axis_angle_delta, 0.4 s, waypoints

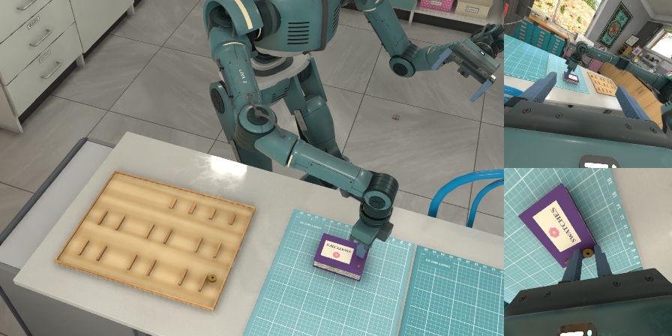R 596 -214 49, -1 -1 -100, -30 95 0, 24. L 464 168 287, 23 -97 -7, -92 -24 32, 110. Base. Camera 1038 -866 1136, -55 40 -74, 58 81 0

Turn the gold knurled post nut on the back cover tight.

right position: 0.0 0.0 0.0; rotation: 0.29 0.26 0.92 0.3; gripper: 0.9
left position: 0.0 0.0 0.0
